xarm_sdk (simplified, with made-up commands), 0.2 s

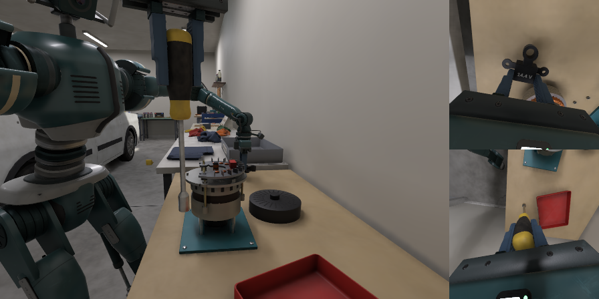R 468 -261 363, 0 2 -100, 75 66 1, 29. L 442 438 64, -1 0 -100, 33 -94 0, 41. Base. Camera 588 -521 327, -23 95 -19, 97 24 0
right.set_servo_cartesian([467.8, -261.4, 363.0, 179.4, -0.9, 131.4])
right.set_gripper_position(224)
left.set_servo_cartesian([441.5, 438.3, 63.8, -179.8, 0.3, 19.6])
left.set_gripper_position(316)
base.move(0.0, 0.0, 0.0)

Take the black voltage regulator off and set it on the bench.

right.set_servo_cartesian([467.7, -261.3, 363.3, 179.4, -0.9, 131.4])
right.set_gripper_position(0)
left.set_servo_cartesian([441.6, 436.9, 35.8, -179.9, 0.0, 19.6])
left.set_gripper_position(239)
